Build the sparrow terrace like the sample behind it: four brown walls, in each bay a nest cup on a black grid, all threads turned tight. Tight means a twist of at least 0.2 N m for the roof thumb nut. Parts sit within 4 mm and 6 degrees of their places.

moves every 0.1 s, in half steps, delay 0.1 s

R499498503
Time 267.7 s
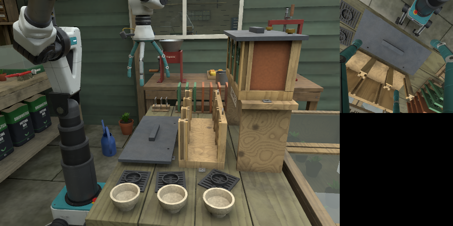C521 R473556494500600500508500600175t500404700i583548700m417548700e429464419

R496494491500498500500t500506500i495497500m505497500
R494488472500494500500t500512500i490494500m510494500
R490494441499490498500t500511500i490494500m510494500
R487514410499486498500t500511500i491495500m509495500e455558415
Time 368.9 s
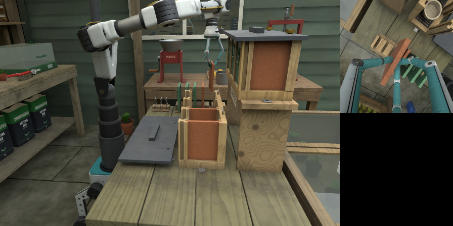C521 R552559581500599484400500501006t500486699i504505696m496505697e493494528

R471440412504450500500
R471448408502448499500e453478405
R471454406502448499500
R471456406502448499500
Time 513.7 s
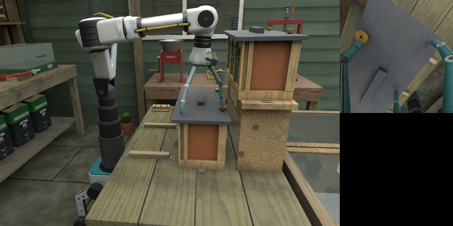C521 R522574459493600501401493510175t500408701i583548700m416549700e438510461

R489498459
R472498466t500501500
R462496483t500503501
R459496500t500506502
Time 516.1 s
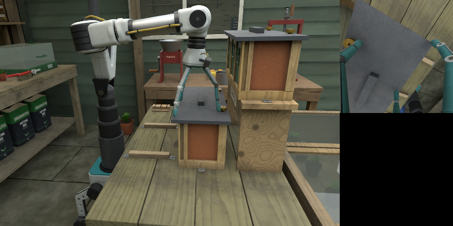C521 R516574455494600500401494514175t500408701i583548700m416549700e432512458

R538498508t500495499
R535498490t500490497
R524498470t500489497
R509498459t500488496
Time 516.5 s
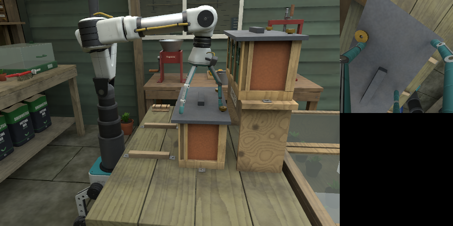C521 R522574459493600501401493511175t500412702i583548700m416549700e438510461

R492498456t500490497
R475498463t500498499
R464498483
R461496501t500504501
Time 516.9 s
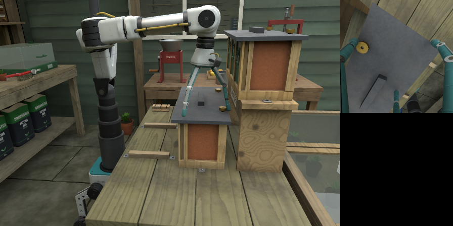C521 R522574453493600501401493510175t500397697i583548700m416549700e438510461

R466496521t500505502
R476494534t500508503
R491494545t500509503
R507494551t500508503
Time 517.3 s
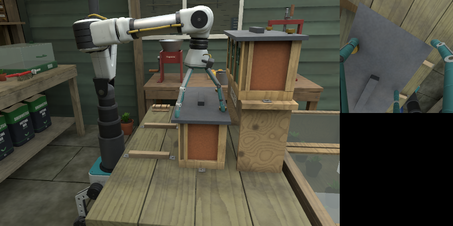C521 R517575452493600500401493513175t500399698i583548700m416549700e433511459

R523496549
R536498533
R538496508t500494498
R537498489t500490497
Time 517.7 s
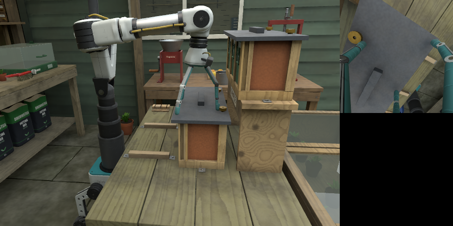C521 R519574459493600500401493513174t500413703i583548700m416549700e435511459

R525498472t500488496
R511498460t500487495
R492498456t500490496
R475498463
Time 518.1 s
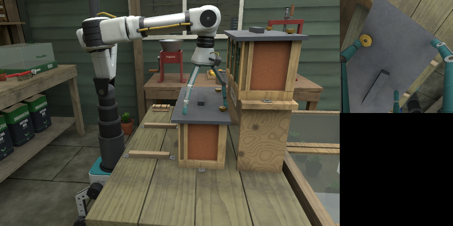C521 R524574457493600501401493509175t500401698i583548700m416549700e439511461

R464496483t500501501
R461496501t500504502
R466496523t500505502
R474496535t500506502
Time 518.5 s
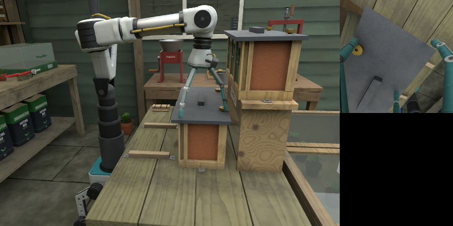C521 R520574451493600501401493511175t500397697i583548700m416549700e435511459

R489496546t500508503
R503494553t500507503
R505496557t500506502
R501498548
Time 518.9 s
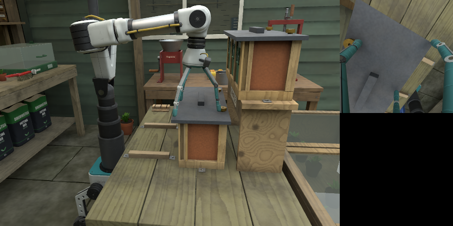C521 R516574455494600500401494515175t500407701i583548700m416549700e432512458

R493498529t500497499
Rt500497499
R493498505t500497499
hold
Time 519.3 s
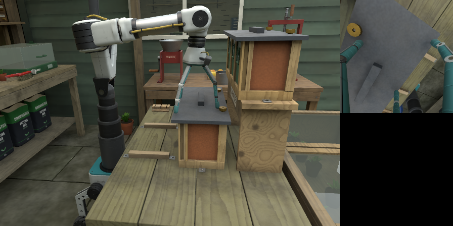C521 R517574461493600500401493511175t500406700i583548700m416549700e432512459

hold
hold
R504496494
R512496488
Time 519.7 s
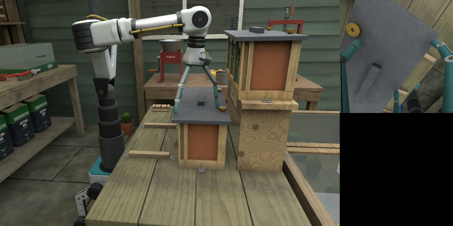C521 R516574461493600501401493511175t500404699i583548700m416549700e432512458

R523496488
R530496494
R534496492e535490515
R532498484t500496499
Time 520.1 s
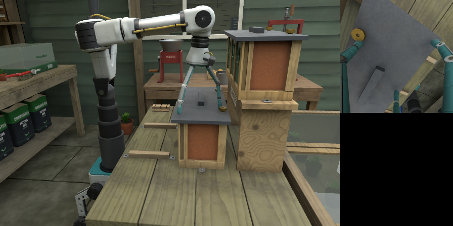C521 R520574459493600501401493510175t500407701i583548700m416549700e435512460

R522498471t500494498
R509498461t500493498
R489498459
R475498467t500501500
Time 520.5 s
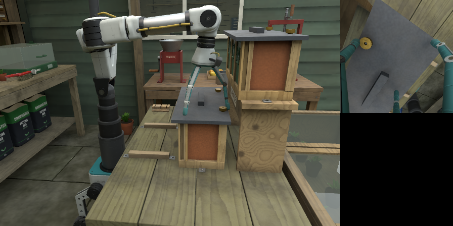C521 R524574455493600501401493510175t500400698i583548700m416549700e439510461

R464498483t500503501
R461496499t500505502
R464496518t500507502
R472496532t500509503
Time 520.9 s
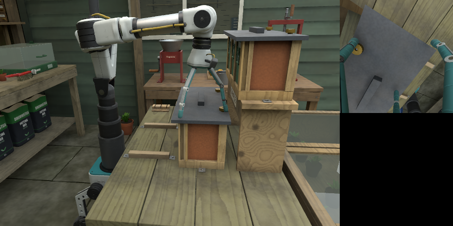C521 R519574451493600501401493512175t500397697i583548700m416549700e436511460

R487494545t500509503
R502494551t500507503
R521496548
R531496532t500498500
